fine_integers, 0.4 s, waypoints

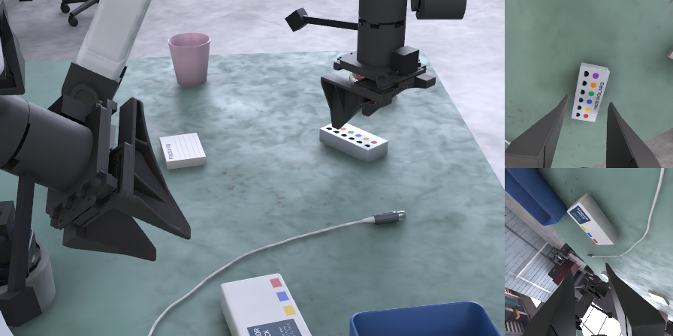R 168 -104 984, 75 26 -61, -66 37 -65, 45. L 415 276 908, 0 1 -100, 83 56 0, 54. Camera 195 -675 1359, 8 87 -48, 99 -11 -3
16755,-10358,98365,-13588,17883,-3415,4461,41520,27628,90831,-14719,-27669,-100,5423

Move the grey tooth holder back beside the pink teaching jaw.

16780,-10349,98387,-13580,17893,-3416,4461,41406,27635,96393,-15010,-28094,-360,5423
